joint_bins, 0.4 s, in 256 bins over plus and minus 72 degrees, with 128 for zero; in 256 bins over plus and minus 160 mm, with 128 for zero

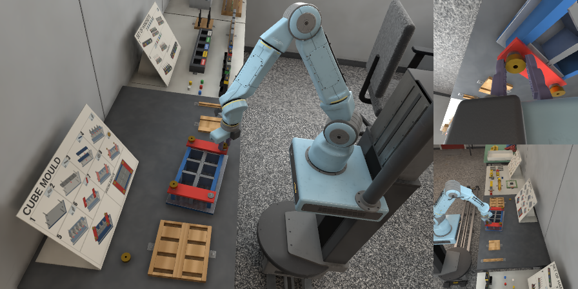R joints 24 33 35 125 -46 37 -107, 462 26 95, -1 0 -100, 70 71 0, 27. Torso joints 515. Base. Camera 511 857 928, -1 -70 -71, -99 -8 10

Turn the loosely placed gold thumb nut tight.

110 123 107 129 151 120 200 0 128 128 128 128
